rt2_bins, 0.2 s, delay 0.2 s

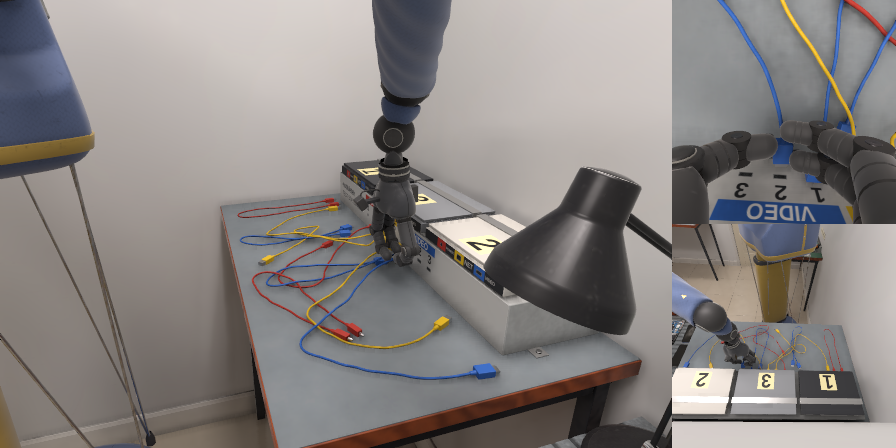R 582 -522 52, 8 1 -100, 42 91 4, 6, tips 0 -18 160, 15 5 162, -15 16 161. Camera -111 -1038 464, 66 66 -36, 70 -71 -1

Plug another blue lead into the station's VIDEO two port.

0 128 129 128 127 128 128 255 128 128 128 128 128 128 128 128 128
